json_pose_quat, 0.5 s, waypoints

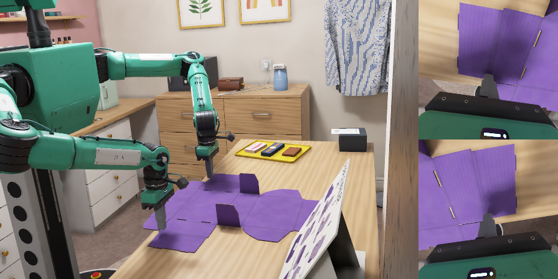R 534 -205 32, 0 0 -100, -1 -100 0, 0. L 538 196 29, 1 0 -100, -1 -100 0, 0. Base. Camera 1065 -1133 586, -35 89 -28, 94 34 -8
{"right": {"position": [0.534, -0.205, 0.032], "rotation": [0.001, -1.000, 0.006, 0.000], "gripper": 0.000}, "left": {"position": [0.538, 0.196, 0.029], "rotation": [0.001, 1.000, -0.006, 0.006], "gripper": 0.000}, "base": [0.000, 0.000, 0.000]}

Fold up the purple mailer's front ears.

{"right": {"position": [0.490, -0.206, 0.026], "rotation": [0.001, -1.000, 0.006, 0.003]}, "left": {"position": [0.493, 0.198, 0.023], "rotation": [0.002, 1.000, -0.006, 0.002]}}
